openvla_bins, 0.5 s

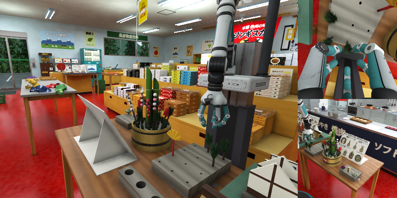R 279 107 730, -2 97 23, -1 -23 97, 54, tips 0 -35 147, 33 -11 147, 20 28 146, -21 28 147, -33 -11 147. Base. Camera 1190, 2 -98 -22

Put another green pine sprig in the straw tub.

128 133 130 128 128 128 87 128 128 128 128 128 128 128 128 128 128 128 128 128 128 128 128 128 128
